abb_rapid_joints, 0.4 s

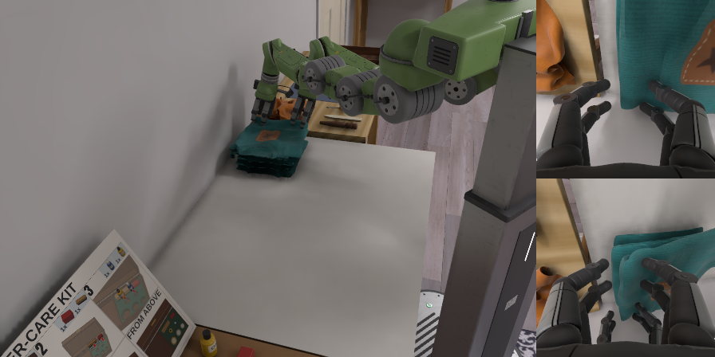R joints -17 46 18 41 159 120 32, 653 71 91, 2 36 -93, -63 73 27, 45, tips 18 -31 147, 18 30 147, -18 30 147, -18 -30 147. L joints -7 70 4 18 20 -97 -14, 764 157 91, 20 14 -97, -63 78 -2, 53, tips 19 39 147, 18 -30 147, -18 -30 147, -18 30 146. Torso joints 633. Base. Camera -579 984 916, 70 -43 -57, -56 -83 -5
T_ROB_R: MoveAbsJ [-17.5,45.9,18.4,41.2,158.9,120.0,32.0], vmax, fine, tool0;
T_ROB_R: g_MoveTo 44.8;
T_ROB_R: Set_thumb [18.3,-30.6,147.0];
T_ROB_R: Set_index [18.4,30.2,146.9];
T_ROB_R: Set_middle [-18.4,29.7,146.6];
T_ROB_R: Set_ring [-18.4,-29.7,146.6];
T_ROB_L: MoveAbsJ [-6.8,69.6,3.8,17.9,20.1,-96.8,-14.2], vmax, fine, tool0;
T_ROB_L: g_MoveTo 52.6;
T_ROB_L: Set_thumb [18.5,39.0,146.9];
T_ROB_L: Set_index [18.4,-29.5,146.7];
T_ROB_L: Set_middle [-18.4,-29.7,146.5];
T_ROB_L: Set_ring [-18.4,30.0,146.3];
Set_torso [633.1];
Set_base [0.0,0.0,0.0];

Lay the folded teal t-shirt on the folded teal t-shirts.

T_ROB_R: MoveAbsJ [-16.5,45.6,18.6,41.9,159.3,119.3,31.6], vmax, fine, tool0;
T_ROB_R: g_MoveTo 45.2;
T_ROB_R: Set_thumb [18.3,-30.5,147.1];
T_ROB_R: Set_index [18.4,30.6,146.8];
T_ROB_R: Set_middle [-18.4,29.9,146.6];
T_ROB_R: Set_ring [-18.4,-30.0,146.5];
T_ROB_L: MoveAbsJ [-7.5,71.6,1.2,18.0,18.8,-93.7,-14.7], vmax, fine, tool0;
T_ROB_L: g_MoveTo 36.3;
T_ROB_L: Set_thumb [18.5,30.0,147.2];
T_ROB_L: Set_index [18.4,-30.2,146.7];
T_ROB_L: Set_middle [-18.4,-30.3,146.6];
T_ROB_L: Set_ring [-18.4,29.7,146.5];
Set_base [0.1,0.0,0.0];
